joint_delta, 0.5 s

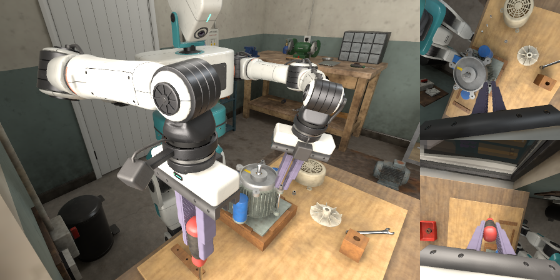R joints 117 33 -117 59 -65 92 101, 580 -302 260, 0 0 -100, -98 -17 0, 28. L joints 94 2 -85 53 100 -103 5, 509 6 186, -21 -3 -98, 72 67 -18, 10. Torso joints 388. Base. Camera 806 -425 597, -72 49 -49, 57 82 -2

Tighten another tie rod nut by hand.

R501500500501500500500472 L498503502505501504500515 B500500500
